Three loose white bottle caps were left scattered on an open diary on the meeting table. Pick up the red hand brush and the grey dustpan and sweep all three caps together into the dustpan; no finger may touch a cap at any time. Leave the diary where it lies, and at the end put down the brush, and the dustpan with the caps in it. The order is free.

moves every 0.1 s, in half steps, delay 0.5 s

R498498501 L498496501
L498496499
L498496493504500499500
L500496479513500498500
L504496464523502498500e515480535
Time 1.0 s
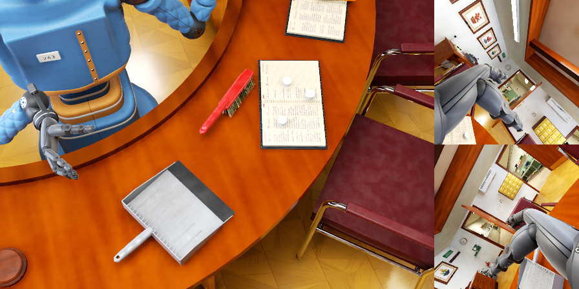C562 R411799406594486468468505405096t517487622i529606624m506607625r482607621e319859450 L517779532486483402403524509096t517513622i529394624m506393625r482393621e475865559

L505500447532502497500e518470551
L504506435538504497500e525462557
L504514422545504494500e531452559
L502526413550504494500e535442560
L497542410554506493500e538432557
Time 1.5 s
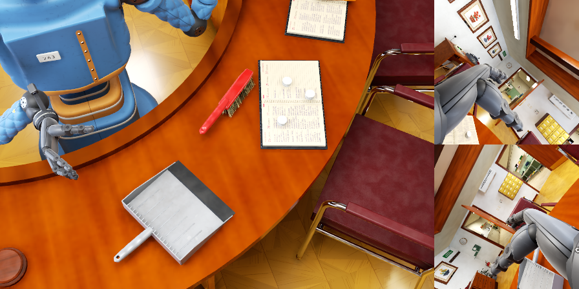C562 R411799406594486468468505405096t517487622i529606624m506607625r482607621e319859450 L517779528486490401404524511096t517513622i529394624m506393625r482393621e476864560

L491560408557508491500e537428550
L486574411557510490500e538422542
L482586420557510490500e541418533
L476596433555512489500e539420522
L472600446551512490500e535430510
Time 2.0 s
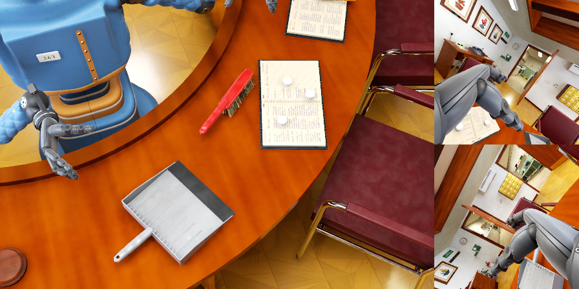C562 R411800406594486468468505405096t517487622i529606624m506607625r482607621e319859451 L519786508482531406405521525096t517513622i529394623m506393625r482393621e483852576

L471594463546514491500e533436501
L472586475540514491500e529446494
L475574485533512493500e525456493
L479556494524508495500e519464493
L484536497516506496500e513478491
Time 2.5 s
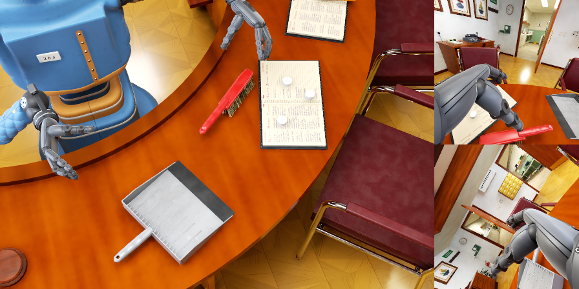C562 R411800406594486468468505405096t517487622i529606624m506607625r482607621e319859450 L515811487479575438410511543096t517513622i529394623m506393625r482393621e493831586

L490516499e506490493
L496502501502500501500e505492497
hold
L499496502
hold
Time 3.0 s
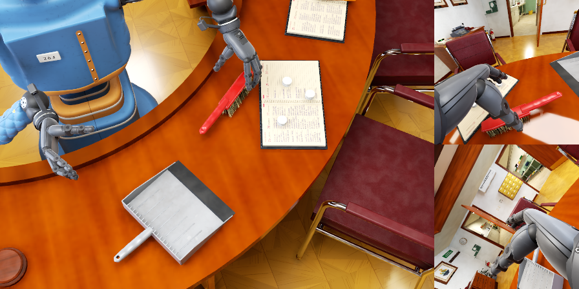C562 R411800406594486468468505405096t517487622i529606624m506607625r482607621e319859450 L509833482479592467416501554096t517513622i529394623m506393625r482393621e500818586

R501502496495498503500t500504501i500496501m500496500r500496500 L498496501t500496501i500504501m500504500r500505500
R511520482484490512500t500509502i499491501m500490500r501490500 Lt500491502i499509501m500510500r501510500
R522538467474482524500t500510501i499488501m500488500r501488500 Lt500490501m500512500r501512500
R529548456466476530500t500512500i499488500m500488500r501489500 Li500505500m500505500r500505500
R533554451463474533500t500502500i500499500m500499500r500495500e446450455 Lt500496500i500505500m500505500r500504500
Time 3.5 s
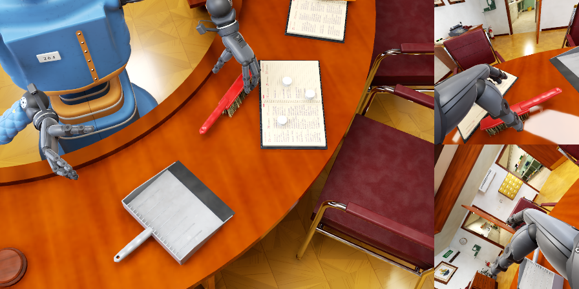C562 R411799406594486468468505405096t517487622i529606624m506607625r482607621e319859450 L508834482479593469416500555096t517513622i529394623m506393625r482393621e501817585

R535558450460472536500t500511501i500495500m500497500r501494500 Lt500495501m500502500
R536558448458472538500t500505500m500496500r500497500 Lt500498500i500501500m500501500r500501500
R536560448460472536500t500503500i500496500r500497500 Lt500495500i500502500m500501500r500501500
R538558449460472536500t500502500i500498500m500498500 Lt500489500i500506501m500503500
R538558449458472538500t500514500i499492500m500496500 Lt500501500i500501500m500501500
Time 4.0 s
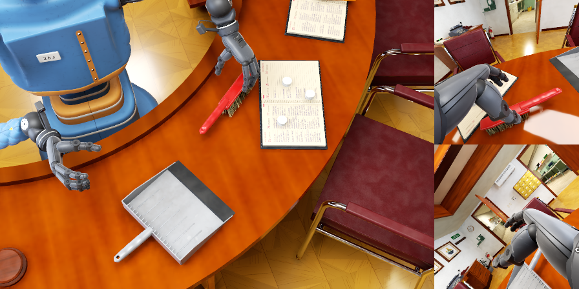C562 R418809399599499483483480403075t517501624i528591625m506593625r483593621e311855446 L508834482479593469416500555082t517502623i528404625m506404625r483404621e501817585

R539556451458472538500t500501500i500499500m500499500 Li500498500
R537554452460472536500t500496499i500502500
R535548458463474533500
R529542465469480528500
R522530475477486522500 Lt500501500
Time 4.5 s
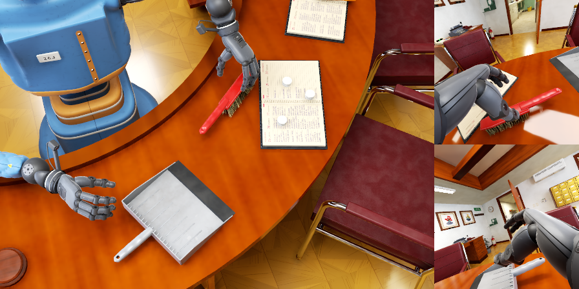C562 R429827385595530504520446418065t517507624i527587625m506589625r484588621e306838433 L508834482479593469416500555067t517493624i527410625m506408625r483407621e501817585

R510514488488494511500
R501500498497498503500
hold
R498496501
hold
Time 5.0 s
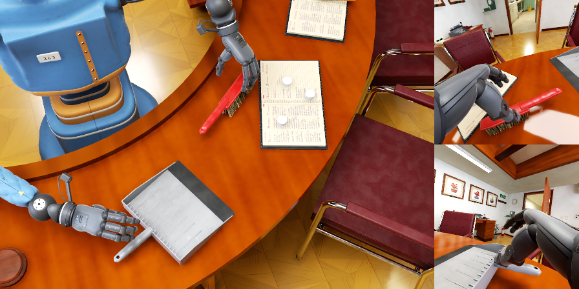C562 R438842374580559510554434448066t517506623i527587625m506588625r484588621e322823425 L508834482479593469416500555075t517499624i528407625m506407625r483407621e501817585

hold
R497496503 L497494503
R497494503
hold
hold
L498496501
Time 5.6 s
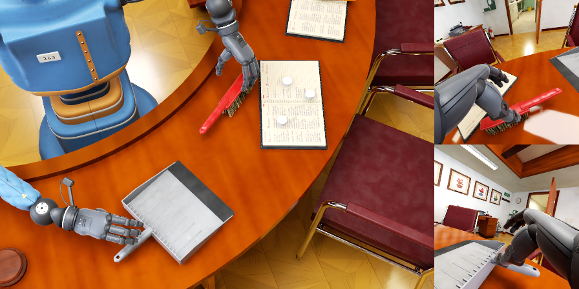C562 R439843373578562510558435451066t517506623i527587625m506588625r484588621e327821425 L508834482479593469416500555076t517500624i528407625m506407625r483407621e501817586

hold
R498508501e504514499 L498506501e501532484
R498526501e500526492 L498522499e497580466
R498542499e496534484 L499536498502500501500e494610457
R498536499e491532481 L498536499e491608454
R497524503e490522483 L497526503e489592457
R496504505e495506488 L494510505499500498500e491564466
